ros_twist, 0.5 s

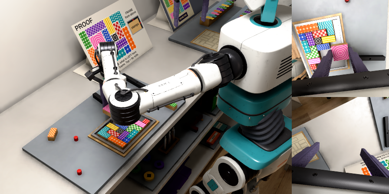R 498 -82 263, 1 1 -100, 26 97 1, 128. L 378 432 101, 1 2 -100, 97 26 1, 48. Base. Camera -518 945 992, 61 -47 -63, -61 -79 0

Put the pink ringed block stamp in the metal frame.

right_twist: {linear: {x: 0.000, y: 0.000, z: 0.000}, angular: {x: 0.00, y: 0.00, z: 0.00}}
right_gripper: {position: 0.128}
left_twist: {linear: {x: -0.066, y: -0.069, z: -0.034}, angular: {x: 0.00, y: 0.00, z: 0.06}}
left_gripper: {position: 0.037}
cmd_vel: {linear: {x: 0.000, y: 0.000}, angular: {z: 0.000}}
